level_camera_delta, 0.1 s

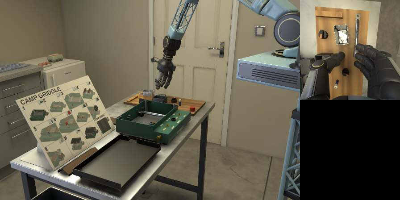R 62 500 1726, -23 96 16, 46 -4 89, 29, tips 0 -27 175, 30 25 178, 0 25 178, -30 25 178. Base. Camera 611, 0 33 94, 100 1 0

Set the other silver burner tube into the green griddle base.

R502508523489500484499t500500500i500499500m500500500r500500500 B500500500
